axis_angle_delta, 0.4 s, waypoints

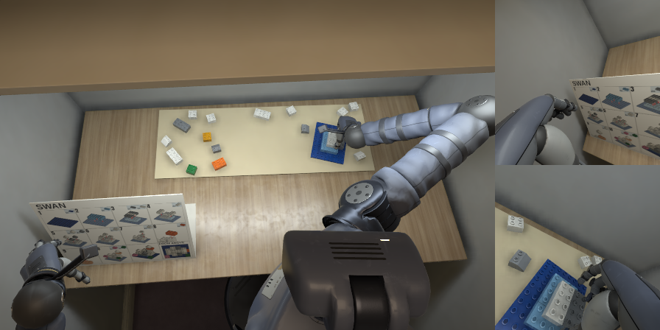R 262 -547 77, -1 0 -100, 49 -87 0, 50, tips 15 2 125, 15 91 125, 6 43 71, -10 40 62, -21 39 57. L 502 314 341, 0 0 -100, -100 0 0, 96, tips 15 12 123, 21 -106 124, 4 -106 125, -13 -107 122, -28 -104 102. Camera 167 85 1098, 24 -29 -93, -74 -68 2

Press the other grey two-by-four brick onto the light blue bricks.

right position: 11.7 8.2 0.1; rotation: -0.01 -0.02 1.00 16.7; gripper: 5.4; thumb: 0.0 -0.3 0.0; index: 0.0 0.3 0.0; middle: 0.0 0.0 0.3; ring: 0.0 0.0 0.4; little: 0.0 0.0 0.2
left position: 0.1 0.0 -0.1
